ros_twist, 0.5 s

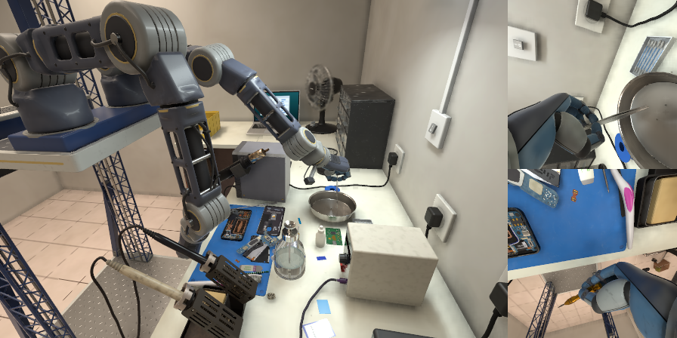R 505 -173 60, -61 71 -36, -10 -51 -85, 0, tips 20 36 102, 20 49 106, 4 41 103, -9 32 50. L 916 103 109, 9 46 -88, -98 -10 -15, 0, tips 15 -31 90, 17 -43 92, 6 -36 57, -8 -34 51. Camera 813 -630 516, -21 87 -45, 98 20 -6

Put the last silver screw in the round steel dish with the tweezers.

right_twist: {linear: {x: 0.000, y: 0.000, z: 0.000}, angular: {x: 0.00, y: 0.00, z: 0.00}}
right_gripper: {position: 0.000}
right_thumb: {thumb_x: 0.000, thumb_y: 0.000, thumb_z: 0.000}
right_index: {index_x: 0.000, index_y: 0.000, index_z: 0.000}
right_middle: {middle_x: 0.000, middle_y: 0.000, middle_z: 0.000}
right_ring: {ring_x: 0.000, ring_y: 0.000, ring_z: 0.000}
left_twist: {linear: {x: 0.001, y: -0.001, z: -0.008}, angular: {x: 0.02, y: 0.00, z: 0.00}}
left_gripper: {position: 0.000}
left_thumb: {thumb_x: 0.000, thumb_y: 0.000, thumb_z: 0.000}
left_index: {index_x: 0.000, index_y: 0.000, index_z: 0.000}
left_middle: {middle_x: 0.000, middle_y: 0.000, middle_z: 0.000}
left_ring: {ring_x: 0.000, ring_y: 0.000, ring_z: 0.000}
